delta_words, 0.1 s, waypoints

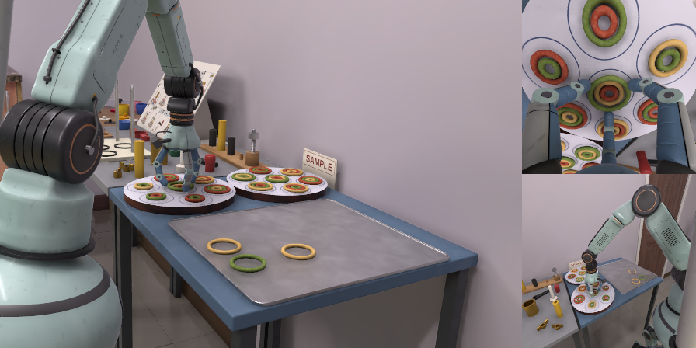R -184 379 1276, -1 100 0, -45 0 89, 63, tips 0 -38 146, 34 20 147, -35 20 146. Base. Camera 419, 1 26 96, 100 -5 0

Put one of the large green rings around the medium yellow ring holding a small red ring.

R down 3 tipaway 0 close 14t500502499i498498500m503498499 B500500500
